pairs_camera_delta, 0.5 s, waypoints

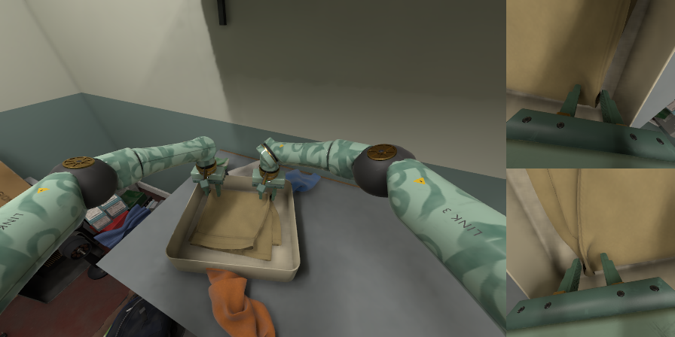R 54 108 657, 0 76 66, -99 -8 9, 37. L -160 97 674, 1 77 64, -99 -6 8, 37. Base. Head 0 40. Camera 556, 0 -77 -64

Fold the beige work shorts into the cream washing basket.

R: position x=+1 y=-42 z=-46 rotation rx=-0.4 ry=+0.2 rz=-0.4 | L: position x=-4 y=-43 z=-45 rotation rx=-0.4 ry=+0.2 rz=-0.3
